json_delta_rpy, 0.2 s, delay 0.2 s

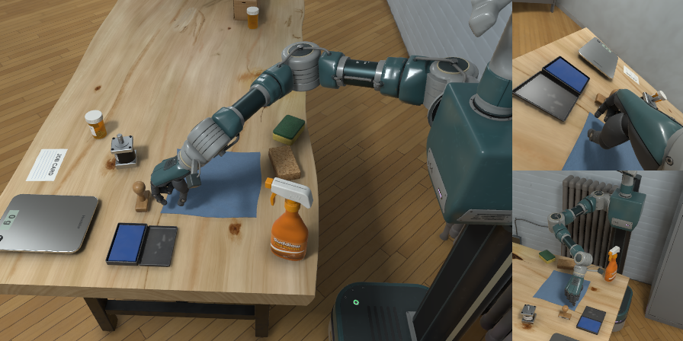R 678 -57 39, 0 0 -100, 100 -2 0, 14, tips 15 26 125, 15 67 125, 6 44 74, -10 40 66, -22 40 59. Camera 444 617 841, 3 -70 -71, -100 -4 0

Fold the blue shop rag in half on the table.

{"arm": {"position": {"x": -0.5, "y": 0.1, "z": -8.5}}}
